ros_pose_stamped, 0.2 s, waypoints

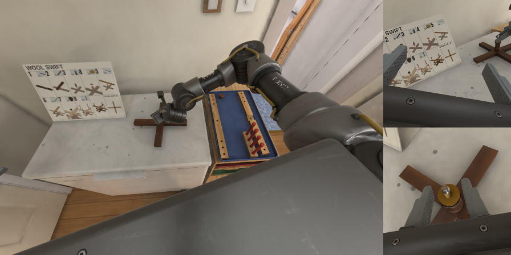R 589 4 950, 69 33 -64, 43 -90 0, 41. L 410 480 1144, 77 -63 -8, -61 -68 -41, 110. Base. Head -19 57. Camera 116 -22 1485, 52 -18 -84, -32 -95 0
right_pose: {position: {x: 0.5892, y: 0.0041, z: 0.9498}, orientation: {x: -0.885, y: -0.199, z: -0.411, w: 0.093}}
right_gripper: {position: 0.0409}
left_pose: {position: {x: 0.4102, y: 0.4797, z: 1.1443}, orientation: {x: 0.625, y: -0.387, z: 0.672, w: 0.091}}
left_gripper: {position: 0.1100}
base: {forward: 0.0000, left: 0.0000, turn_left: 0.000}
head: {pan: -0.327, tilt: 0.994}

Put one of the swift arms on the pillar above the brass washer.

right_pose: {position: {x: 0.5846, y: -0.0004, z: 0.9746}, orientation: {x: -0.885, y: -0.199, z: -0.411, w: 0.093}}
right_gripper: {position: 0.0479}
left_pose: {position: {x: 0.4102, y: 0.4796, z: 1.1443}, orientation: {x: 0.625, y: -0.387, z: 0.672, w: 0.091}}
